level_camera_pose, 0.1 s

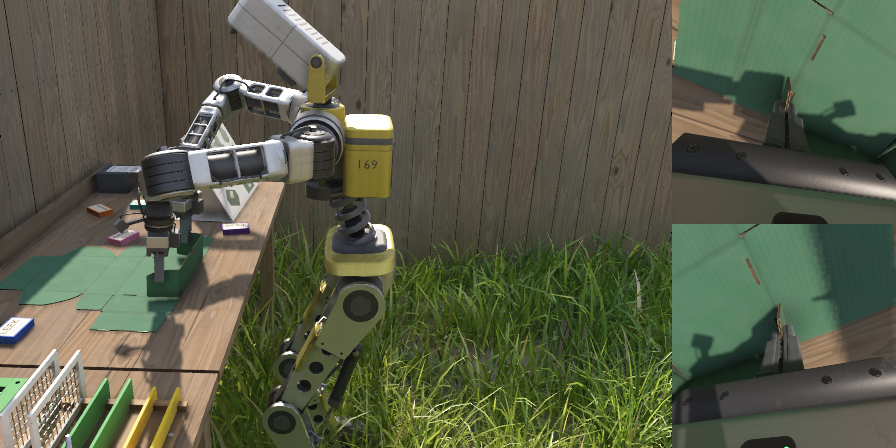R -395 643 1605, -6 100 0, 22 2 98, 2. L -402 640 1356, -7 100 0, -18 -2 98, 2. Base. Camera 1483, 1 35 94, 100 -2 0
R401661651494600500522502598002 L400660589493600500482498598002 B500500500

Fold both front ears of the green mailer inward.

R401661646493600500475498597000 L400661595493600500529502596000
